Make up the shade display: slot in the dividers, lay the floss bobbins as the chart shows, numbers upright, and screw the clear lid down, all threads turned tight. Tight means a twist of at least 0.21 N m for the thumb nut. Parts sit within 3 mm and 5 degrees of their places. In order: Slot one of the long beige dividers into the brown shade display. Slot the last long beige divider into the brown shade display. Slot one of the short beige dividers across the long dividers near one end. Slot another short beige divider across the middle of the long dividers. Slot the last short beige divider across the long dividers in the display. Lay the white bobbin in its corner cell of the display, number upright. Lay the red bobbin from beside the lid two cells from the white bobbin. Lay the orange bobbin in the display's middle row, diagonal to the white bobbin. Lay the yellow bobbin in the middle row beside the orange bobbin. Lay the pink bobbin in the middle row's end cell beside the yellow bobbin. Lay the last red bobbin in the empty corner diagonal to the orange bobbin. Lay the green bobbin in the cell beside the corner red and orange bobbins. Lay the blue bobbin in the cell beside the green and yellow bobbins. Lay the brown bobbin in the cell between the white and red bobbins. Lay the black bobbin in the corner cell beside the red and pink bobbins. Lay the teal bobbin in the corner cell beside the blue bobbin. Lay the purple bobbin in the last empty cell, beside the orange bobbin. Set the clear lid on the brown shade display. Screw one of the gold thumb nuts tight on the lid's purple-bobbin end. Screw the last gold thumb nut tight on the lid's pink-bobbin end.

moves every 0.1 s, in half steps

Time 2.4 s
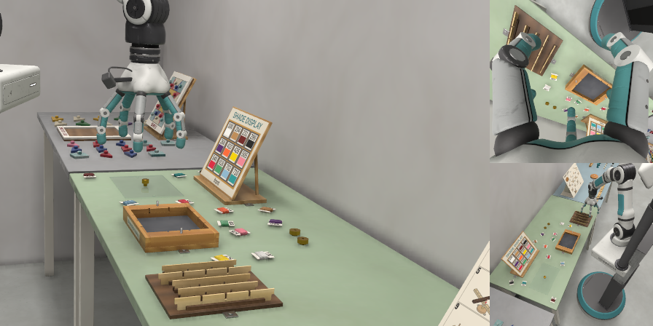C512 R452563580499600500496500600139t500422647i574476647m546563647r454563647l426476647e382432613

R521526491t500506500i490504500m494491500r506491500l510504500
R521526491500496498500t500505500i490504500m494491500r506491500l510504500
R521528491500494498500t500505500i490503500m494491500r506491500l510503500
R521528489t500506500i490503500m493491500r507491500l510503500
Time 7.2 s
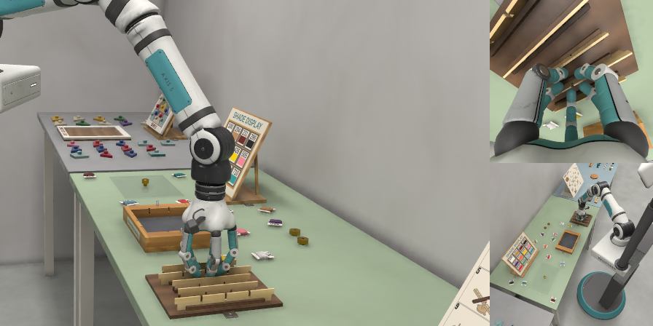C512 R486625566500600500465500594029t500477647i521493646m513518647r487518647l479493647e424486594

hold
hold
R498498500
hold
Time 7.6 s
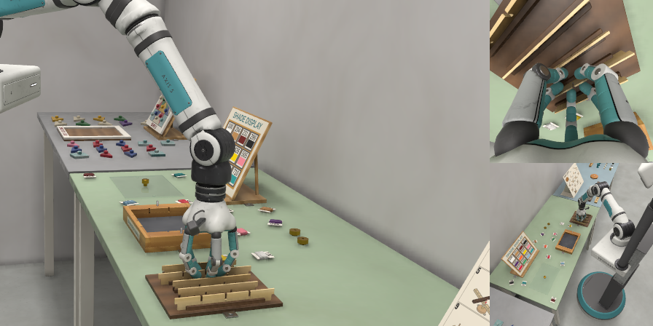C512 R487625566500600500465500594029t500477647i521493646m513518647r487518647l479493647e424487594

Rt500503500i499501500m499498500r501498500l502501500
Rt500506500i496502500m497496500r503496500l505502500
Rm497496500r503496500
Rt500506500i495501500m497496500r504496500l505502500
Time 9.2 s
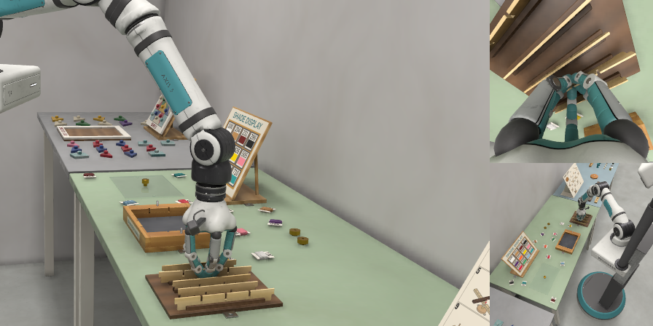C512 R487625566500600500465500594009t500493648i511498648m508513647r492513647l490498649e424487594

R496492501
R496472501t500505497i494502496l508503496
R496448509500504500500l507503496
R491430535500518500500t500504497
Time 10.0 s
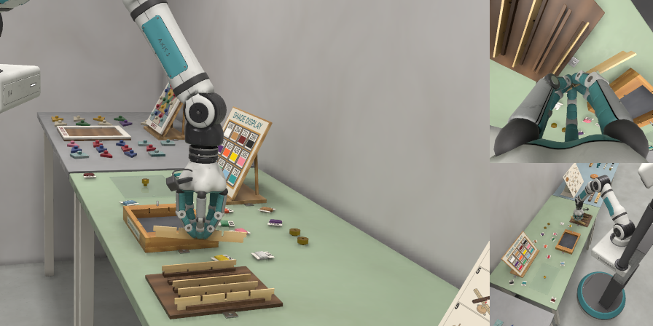C512 R481610586500600499501501600009t500492647i511498647m508513647r492513647l490498648e420469605

R473498596500558502500l506504496
R473498590500558502500
R474498588500558502500l506504496
R474498586500558500500t500504497
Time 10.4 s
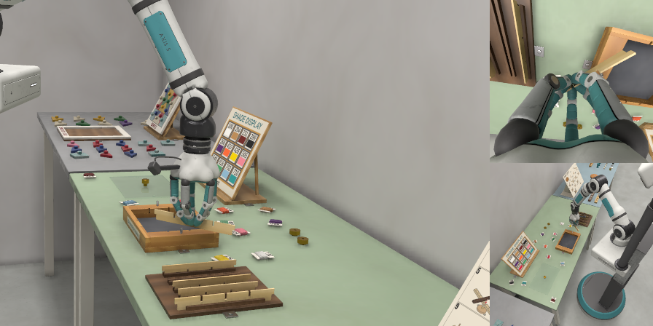C512 R476610606498600499543502590009t500492647i511498647m508513647r492513647l490498648e420464615

R474498586500556500500i495503497l505504496
R474498586500556500500
R474500588500556502500t500504498i496503497
R473498592500554500500t500503498
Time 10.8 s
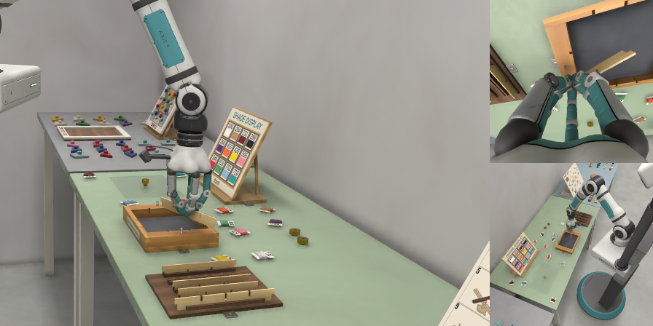C512 R470610625497600498575503566009t500492646i511498647m508513647r492513647l490498648e419461626

R472498596500552500500
R471502600500548500500
R473510592500540500500l504505497
R480524561500526500500
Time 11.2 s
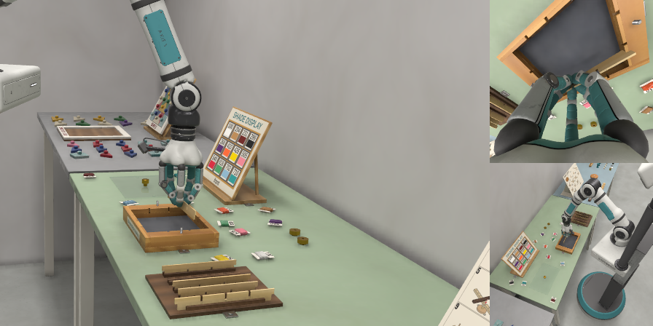C512 R465612646497600498592503539009t500492646i511498647m508513647r492513647l490498648e417459638

R491532529502514500500
R496520507
Rt500503498
hold
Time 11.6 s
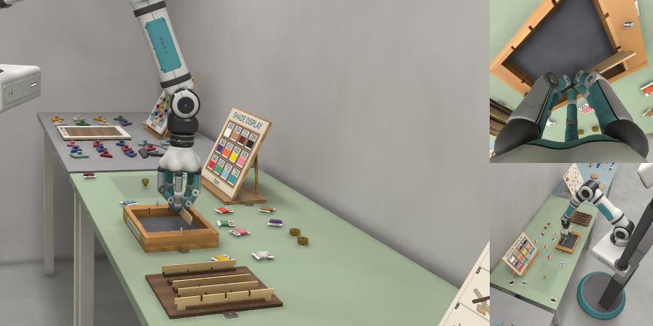C512 R464615648497600499594503535009t500492646i511498647m508513647r492513647l490498648e419463641

R499498498i497503497
hold
R499502498498500500500i497503498
R500508494497500497500
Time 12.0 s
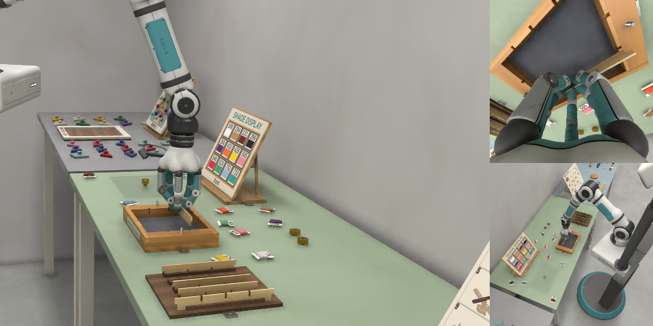C512 R465616648497600498594503535009t500492646i511497647m508513647r492513647l490498648e419463641

R501512494497500495500l503505497
R501512496
R499510498
R498506500
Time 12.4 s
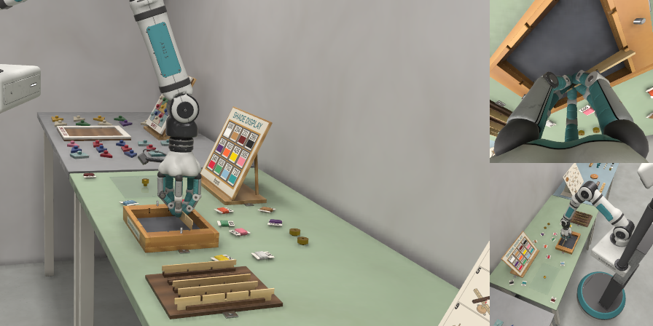C512 R465619647499600497594502535009t500492646i511498647m508513647r492513647l489498647e421465642

R498504501l503505498
R498506500502500500500
R499512498504500501500
R499512498i497504498
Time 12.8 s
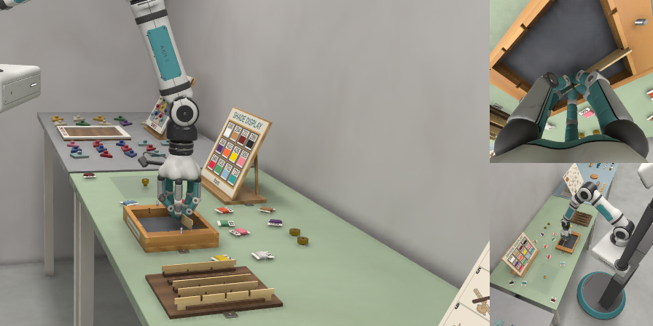C512 R465621648499600498594502535009t500492646i512498647m508513647r493513647l489498647e422466641

R497510497
R495504497
R493502496
R491502496t500502498
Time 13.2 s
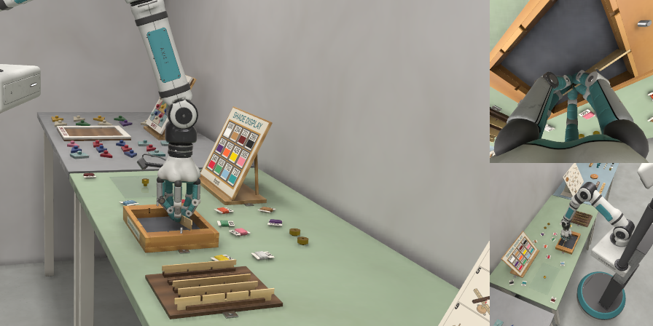C512 R465622648499600499594501535009t500492645i512498647m508513647r493513647l489499647e422467641

R491502494
hold
R497502495
R501504496
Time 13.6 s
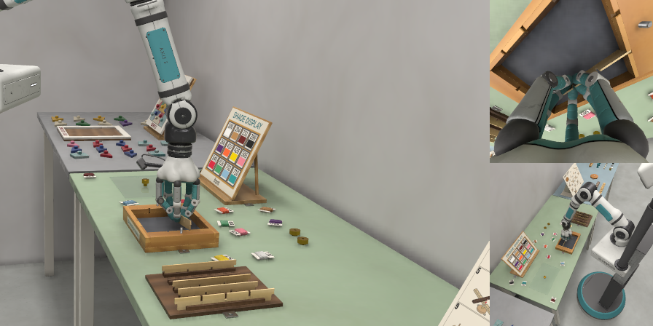C512 R464622647499600499594501535010t500492645i512498647m508513647r493513647l490499647e422467641

R501504496
R499506496l503505498
R497508497i496503498
R497510497
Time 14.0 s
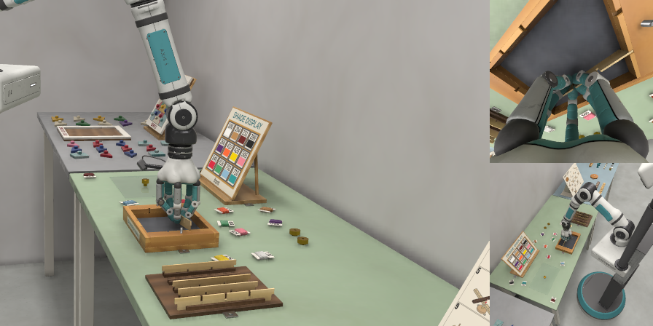C512 R464623647499600499594502535010t500492645i511498647m508513647r494513647l489499648e423468641

R497508497
hold
hold
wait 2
R499492498
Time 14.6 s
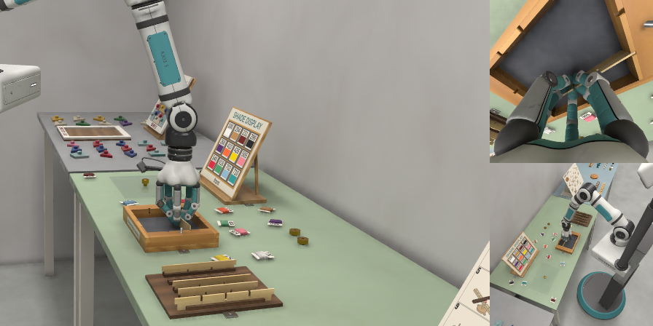C512 R464624647499600499594502535010t500492645i511498647m507513647r493513647l489499648e423469641

R499486498
R499482498
R499482498
R499488498
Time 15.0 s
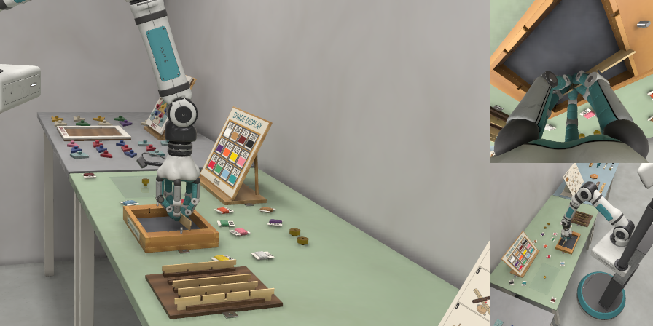C512 R464621647499600499594502535010t500492645i511498647m507513647r493513647l489499648e422466641

R499494498
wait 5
R499498498
hold
hold
hold
R497498497
hold
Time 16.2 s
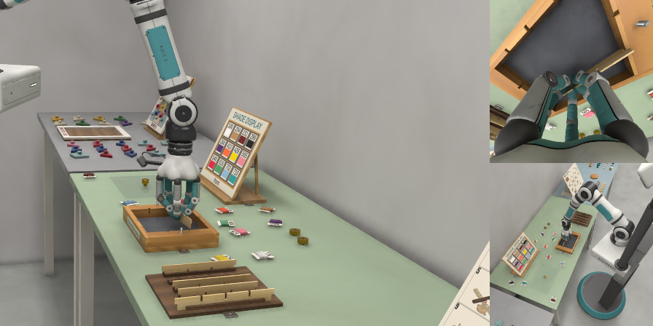C512 R464620647499600499594502535010t500492645i511498647m507513647r493513647l489499648e421466641

hold
R497502497505502503500
R495508497510506509500
R495510497511504507500
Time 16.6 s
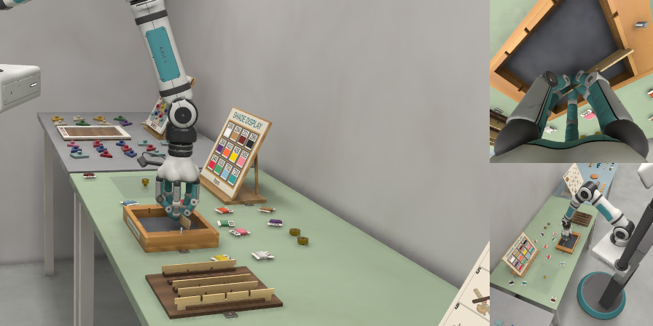C512 R464621647496600502594503533010t500492645i511498647m507513647r493513647l489499648e422467639

R494508499
R498504500i497503497
R502500500
R504500501
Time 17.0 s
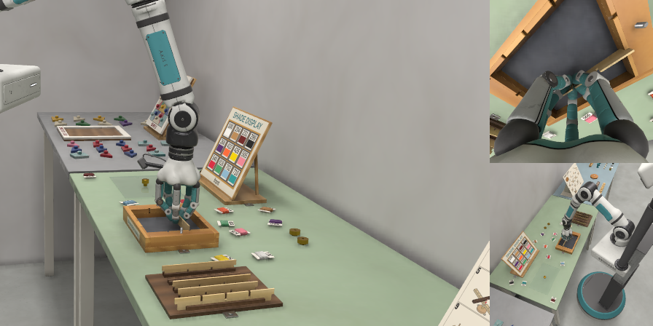C512 R464622647495600505594503533009t500492645i511498646m507513647r493513647l489499648e423468639

R506502501i497504498
R502500499
R499498496
R495498495
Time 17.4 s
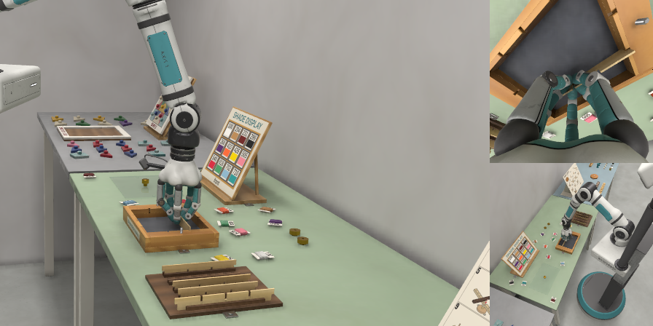C512 R465623647495600505594504533009t500492645i511498647m507513647r493513647l489498648e423469639

R493500494
R495502497
R496504499i497503498
R498506500
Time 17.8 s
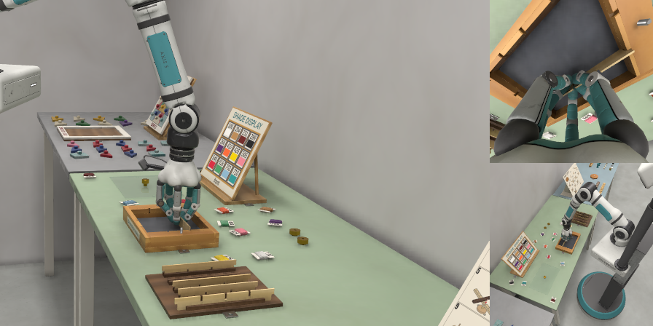C512 R464623647495600505594503533010t500492645i511498647m507513647r493514647l489499648e424469639

R499506498
R499504498
hold
hold
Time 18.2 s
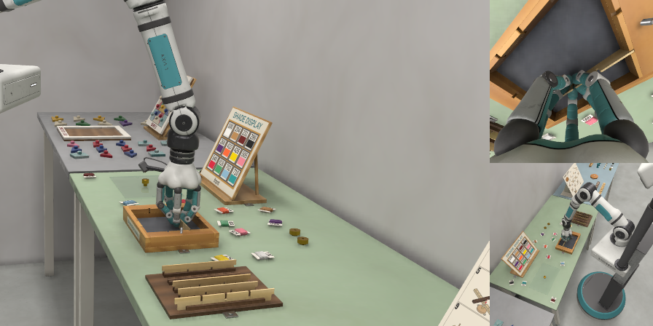C512 R464625647495600505594504533010t500492645i511498647m507513647r493514647l489499648e424470639

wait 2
Ri498503498m498494497r501494497
Rt500497500i502502499m500497498r499496498l498503499
Rt500489500i508500500m502500499r497500499l490500500
Rt500486501i511499501m504502500r496502500l487499500
Ri509498501r496501500l488498500
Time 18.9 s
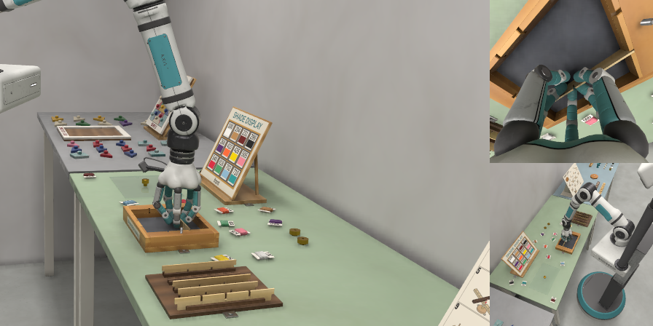C512 R464625647495600505594504533021t500480645i519497647m510515647r491515647l481498647e424470639

Rt500496501i506498501m503501500r496501500l493497500
R498492500i501498501l499498500
R496470499t500501500i499499500r499500500l502499500
R502452486500504500500t500501500i498500500
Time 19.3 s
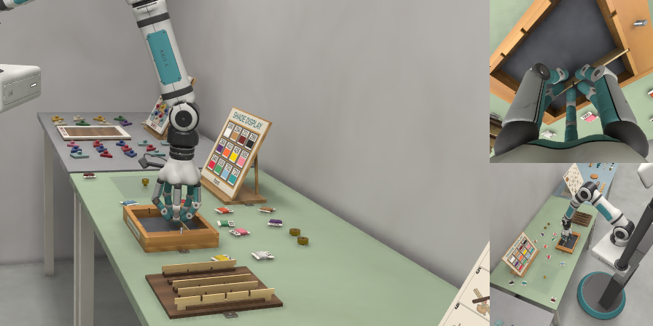C512 R464621647495600505594503533024t500479646i521495647m512515647r488516647l478495647e423468639

R513450448500516500500t500501500i498500499r501500500l503500499
R523462409498528501500l502499500
R531478386498538501500t500501501i498500500l502499500
R535492379496546501500
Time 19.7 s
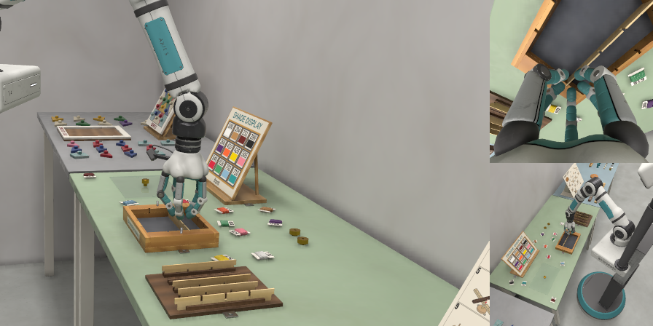C512 R470614627495600505599504510023t500480646i519495647m512515647r489516647l480495647e421463628

R535498377496550501500
R533498378496554499500t500501500i499499500
R533498378494558499500l501500500
R533498378494560499500
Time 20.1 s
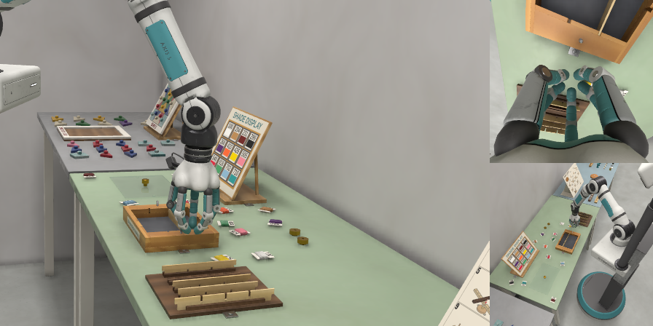C512 R477614601497600503595504469023t500481647i518494647m512515647r489516647l481495647e422468614

R533500378496560499500
R532498380496560499500
R534498381496558499500
R534498381496556499500
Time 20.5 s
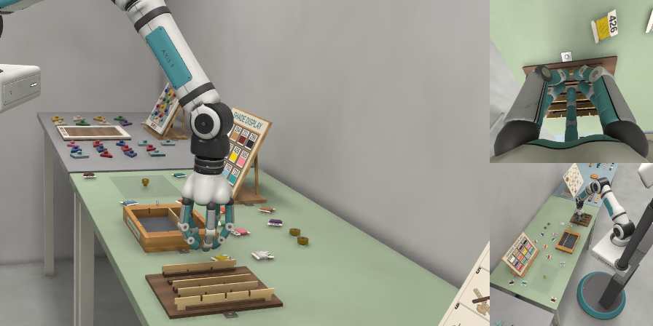C512 R485614575498600502572503431023t500481647i518494647m512515647r489516647l482495647e422475601

R533498378497554497500
R532498380497550497500
R531500384496544499500
R529504394496536499500
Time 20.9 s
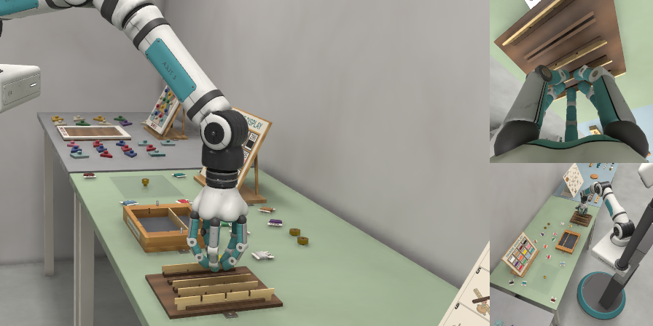C512 R492614549499600501544501410023t500481647i518494647m512515647r489516647l482495647e422488589

R523512419499524498500
R513514450499514498500
R505506479
hold
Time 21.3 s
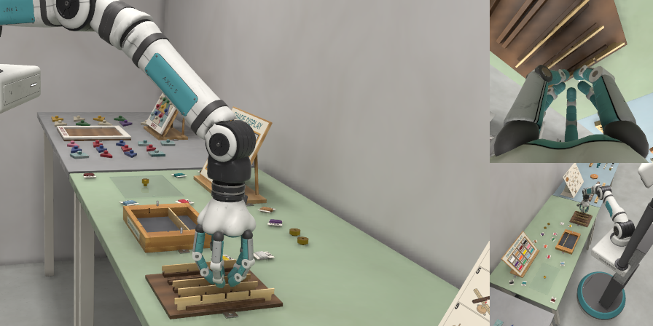C512 R495617540500600500535500406023t500481647i518494647m512515647r489516647l482495647e422499584

hold
hold
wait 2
R499498504
hold
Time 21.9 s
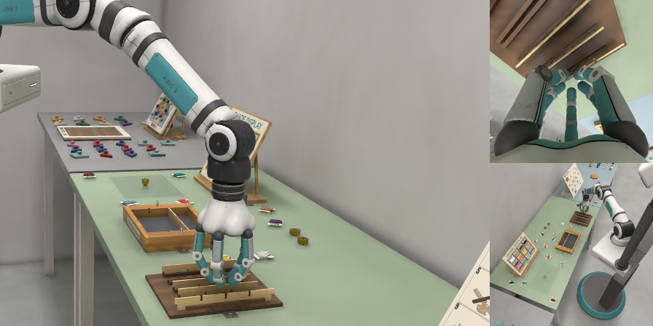C512 R495617540500600500535500406023t500481647i518494647m512515647r489516647l482495647e422498584

hold
hold
R501516504t500498500i502499499m501502500r499501500l498499499
R502532507t500497500i503499499m502503500r498502500l497498499
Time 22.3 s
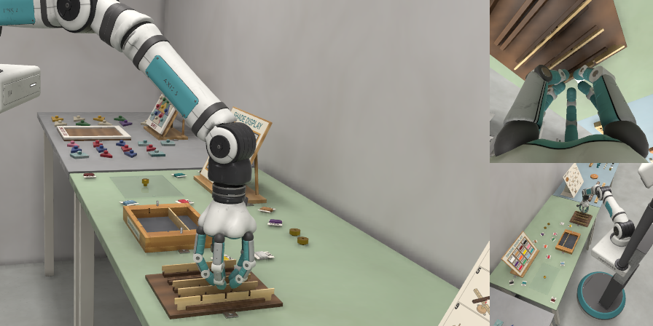C512 R496619541500600500535500406024t500480647i519494647m512516647r489516647l481494646e422500584

R500536506t500497500
R499528504
R498516501r499501500
R498508501
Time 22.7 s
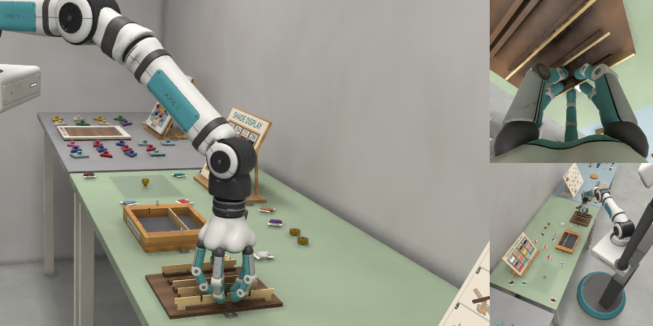C512 R496625541500600500535500406029t500478647i521493646m514518647r487518647l479493646e423505584

hold
R498500501
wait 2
Rt500501500i499500500m499499500r501499500
Rt500505500i496501500m497496500r503496500l504501500
hold
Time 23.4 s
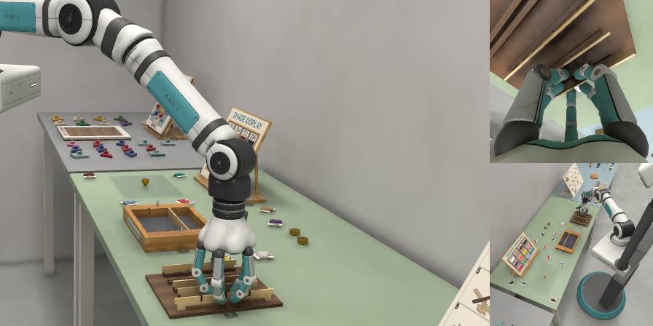C512 R496625541500600500535500406026t500479647i520493646m513517647r487517647l479493646e423506584

Rt500505500i496502500m497496500r503496500l504502500
Rt500505500i496502500m497496500r503496500l504502500
Rt500505500i496502500m497496500r503496500l504502500
Rt500505500i496501500m496495499r503495499l504501500
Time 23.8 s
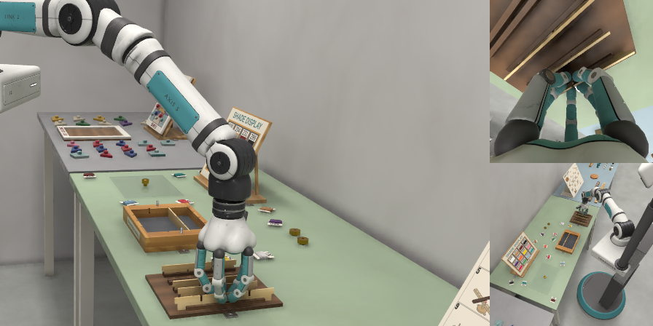C512 R496625541500600500535500406014t500487647i515495647m509513647r491513647l485495646e423506584

Rt500505500i495501500m499499499r500500499l504501500
Rt500505500i495502500m500500499l505502500
Rt500505500i495502500l505502500
Rt500506500i494502500l506502500
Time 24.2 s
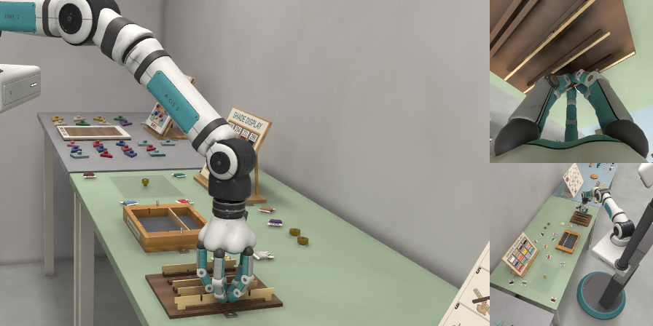C512 R496625541500600500535500406012t500491648i512496648m509514647r490514647l488496648e423506584

Rt500505499i493502500l507502499
Ri491503501l509502501
Rt500506497i491502497m498496498r502497498l509502498
Rt500507496i493502493m497494497r503495497l508502494
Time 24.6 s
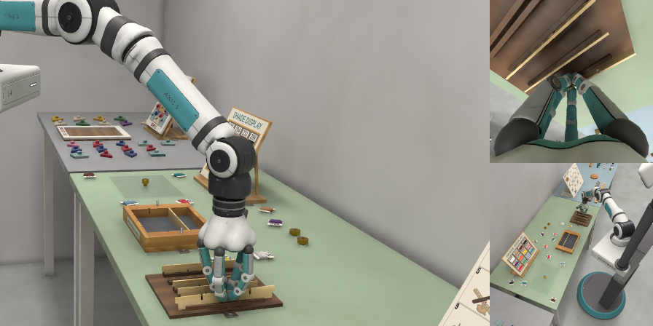C512 R496624541500600500535500406012t500491649i509498651m509514647r491514647l490498651e423505584

Rt500507496
Rl506501494
Ri493502495
R498494501t500505497i493502496l506502496
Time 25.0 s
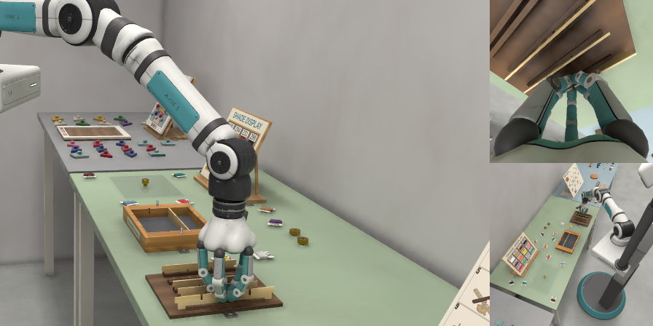C512 R496625541500600500535500406009t500493647i511498648m508513646r492513646l489498648e423506584

R498472501i494502496
R496448507500498500500t500504497
R486430531500488500500l506502496
R472432561500478500500l505502496
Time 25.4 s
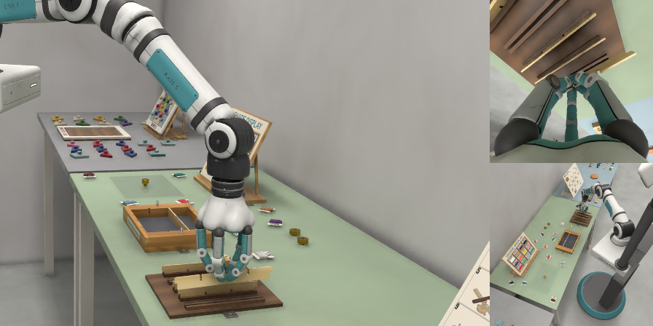C512 R495616544500600500539500408009t500493647i511498647m508513646r492513646l489498648e422495586

R461452587500468500500i494502497
R454478602500460502500l505502497
R452494608500454502500i495502497
R452498609501452502500
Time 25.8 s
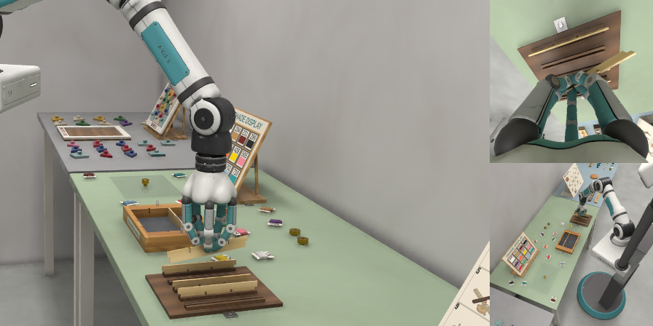C512 R485610567500600499567500425009t500493647i511498648m508513646r492513646l489498647e420476595

R450498607501448502500l505502497
R450498607500446502500i495503497
R452498608500444502500t500504498
R452498608501444502500
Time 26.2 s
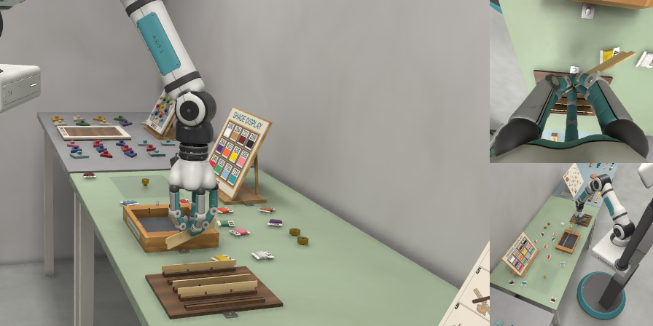C512 R475610590499600499591500458009t500493647i511498647m508513646r492513646l489498647e419465606

R453498606501444502500i496503497l504502497
R451500605501444502500
R451498605501446502500t500503497
R453498606501450502500
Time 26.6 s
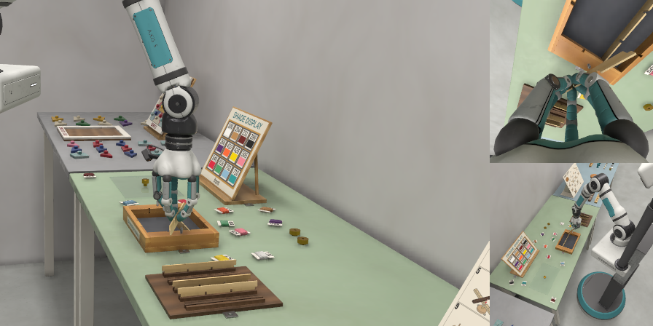C512 R466610610498600498600502493009t500493646i511498647m508513646r492513646l489498647e417459619

R453498606503452503500
R451500605503456503500
R451502605501462502500l504503498
R457508596502470500500
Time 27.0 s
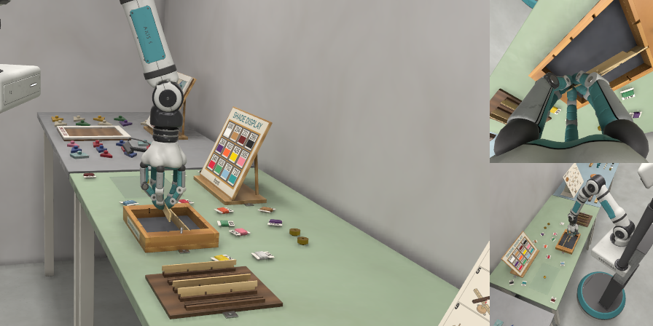C512 R455611636497600498596503529010t500493646i511498647m508513646r492513646l489498647e415455633

R469524564502480500500
R482534531502490500500i497503498
R494522509l503503497
hold
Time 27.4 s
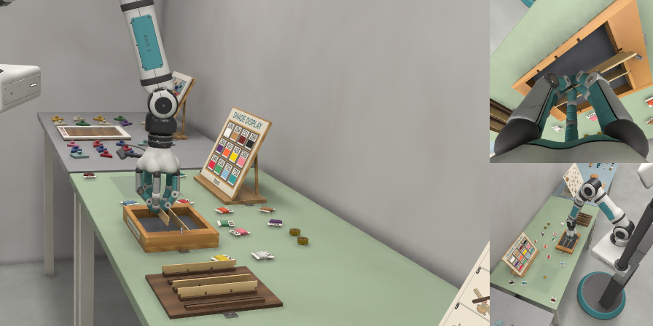C512 R452616643497600499593503535010t500493646i511498647m508513646r492513646l489498647e417458639

hold
Rl503503498
hold
hold
R499500496
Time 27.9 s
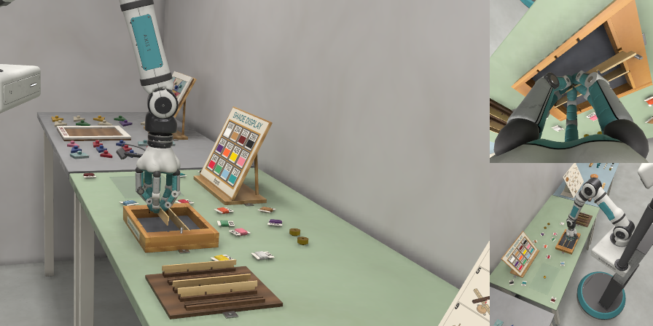C512 R452616643497600499594503535010t500493646i511498647m508513646r492513646l488498647e417458639

R498500493
R497498495i497504498
Rt500503498
Ri498504498
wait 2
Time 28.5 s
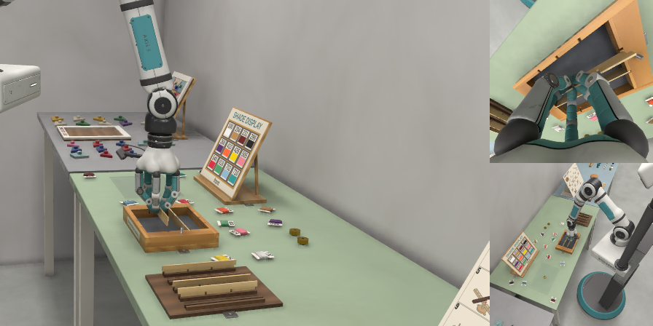C512 R452616643497600499594503535010t500493645i511498647m508513646r492513646l488498647e417458638

hold
R504506499498500501500
R508512500494500500500
R506514501
